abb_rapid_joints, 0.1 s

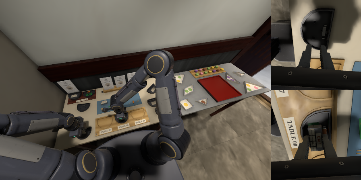R joints -25 48 16 117 -48 39 -8, 319 18 54, 0 0 -100, 100 -2 0, 27. L joints 16 19 -3 137 -47 25 -69, 285 285 56, 0 0 -100, 100 -6 0, 18. Torso joints 525. Base. Camera 44 -18 727, 58 -16 -80, -26 -97 0
T_ROB_R: MoveAbsJ [-25.2,48.4,16.3,117.5,-48.1,39.1,-7.5], vmax, fine, tool0;
T_ROB_R: g_MoveTo 27.1;
T_ROB_L: MoveAbsJ [15.7,18.6,-3.4,137.2,-46.5,24.6,-69.4], vmax, fine, tool0;
T_ROB_L: g_MoveTo 18.1;
Set_torso [525.3];
Set_base [0.0,0.0,0.0];

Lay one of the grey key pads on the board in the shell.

T_ROB_R: MoveAbsJ [-25.5,48.7,16.4,117.7,-48.3,38.9,-6.9], vmax, fine, tool0;
T_ROB_R: g_MoveTo 22.2;
T_ROB_L: MoveAbsJ [21.3,17.0,-3.3,135.9,-44.8,24.9,-77.5], vmax, fine, tool0;
Set_base [-0.1,-0.1,0.0];
